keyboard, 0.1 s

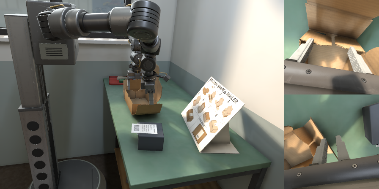R 74 414 918, 15 98 11, -5 12 -99, 21. L -17 475 1247, -1 100 0, 97 1 26, 80. Base. Camera 1407, 2 38 92, 100 -6 0

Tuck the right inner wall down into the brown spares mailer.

R> d1 f13 s7 q5 l1
